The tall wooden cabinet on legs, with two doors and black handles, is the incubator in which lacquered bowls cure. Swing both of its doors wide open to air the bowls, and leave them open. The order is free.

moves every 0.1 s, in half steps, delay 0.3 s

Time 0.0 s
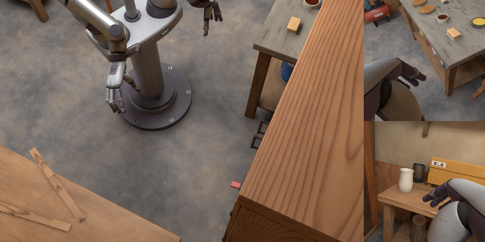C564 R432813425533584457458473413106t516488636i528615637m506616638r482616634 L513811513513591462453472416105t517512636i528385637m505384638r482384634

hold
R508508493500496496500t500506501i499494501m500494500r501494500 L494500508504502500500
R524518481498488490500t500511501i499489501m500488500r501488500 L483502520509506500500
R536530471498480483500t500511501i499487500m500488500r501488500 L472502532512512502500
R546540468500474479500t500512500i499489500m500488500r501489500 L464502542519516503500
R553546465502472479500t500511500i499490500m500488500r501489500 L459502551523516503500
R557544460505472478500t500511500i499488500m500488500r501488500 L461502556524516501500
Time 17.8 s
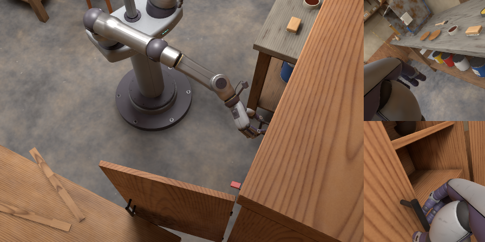C564 R561850410580560490488500401022t517534637i524572637m505571637r487569633 L490811554504599513423511437105t517512636i528385637m506384638r482384634

Rt500504500i500496500m500496500r500496500
Rt500504500i499494500m500495500r500496500
Rt500504500i499494500m500495500r500496500
Rt499504500i499495500m500495500r500496500
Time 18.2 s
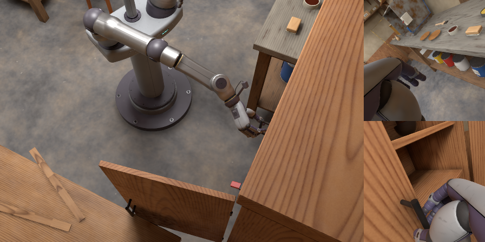C564 R561850410580560490488500401013t517538637i524568638m505567638r487565633 L490811554504599513423511437105t517512636i528385637m505384638r482384634

Rt499504500i499494500m500497500r500496500
R499500502501500503500t500504500i499494500m500500499r500496500
R495500504501502503500t500501499m500498499r500496500
R491502509502502505500t501515494i499493496m500493497r500498499
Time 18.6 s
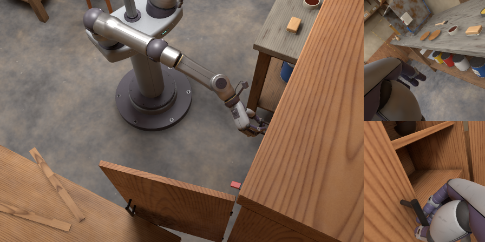C564 R561850410580560490488500401004t517542637i523562638m506563639r487560634 L490811554504599513423511437105t517512636i528385637m505384638r482384634

R485502512502502508500t503528487i499485492m500487495r500496498
R473502524502504513500t504538480i498477488m500484492r500495498
R458502537503506515500t504535481i498479489m500483491
R447502549505504516500t503534482i499482491r500496498
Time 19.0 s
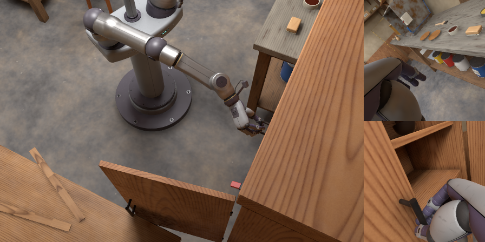C564 R559850412577563489486500401001t518545636i523559638m505564639r488557633 L490811554504599513423511437105t517512636i528385637m505384638r482384634

R441502559505506516500r500495498
R437504573506508519500
R435504581506508519500
R439504585508508520500t502532483m500484492
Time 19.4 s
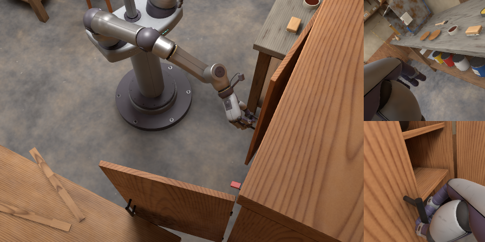C564 R548850421568572486481499402000t518546635i523555636m506563638r488556633 L490811554504599513423511437105t517512636i528385637m506384638r482384634

R445506586509508518500t504534482i499484492r500496498
R455506580508508515500i499482491m500486493r500497499
R466506568507508513500
R476506553506508510500
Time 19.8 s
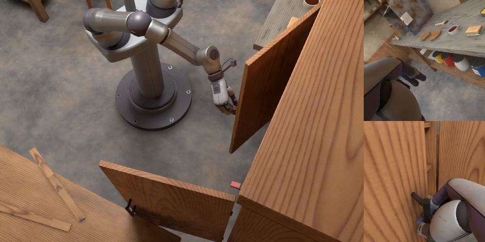C564 R534850439556581484475499403000t517547635i523556636m506562638r488555632 L490811554504599513423511437105t517512636i528385637m506384638r482384634

R484506539505506507500
R491506522
hold
Rr500499500
